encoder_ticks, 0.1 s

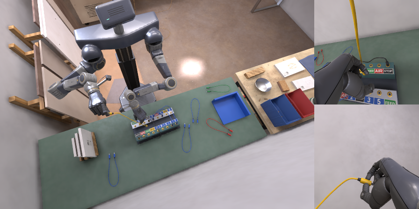R joints 61 89 -51 120 38 -60 56, 564 -179 1430, 81 16 -57, 57 5 82, 2, tips 17 34 106, 19 56 108, 6 45 63, -10 43 56, -22 42 51. L joints 0 70 -80 87 27 -98 111, 539 -59 1058, 14 -23 -96, -87 -49 -1, 14, tips 15 -26 124, 15 -67 125, 6 -43 74, -10 -40 66, -22 -39 60. Torso joints 694. Base. Camera 829 -26 2131, -32 13 -94, 34 94 1
2745,3056,1464,3413,2478,1371,2683,2,17,34,106,19,56,108,6,45,63,-10,43,56,-22,42,51,2052,2842,1135,3038,2355,928,3316,14,15,-26,124,15,-67,125,6,-43,74,-10,-40,66,-22,-39,60,694,0,0,2048

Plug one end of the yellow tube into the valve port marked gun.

2744,3058,1464,3414,2478,1370,2684,0,19,41,102,20,49,104,6,45,63,-10,43,55,-21,42,51,2038,2814,1101,2995,2342,982,3317,14,15,-26,124,15,-67,125,6,-43,74,-10,-41,65,-21,-39,59,694,0,0,2048
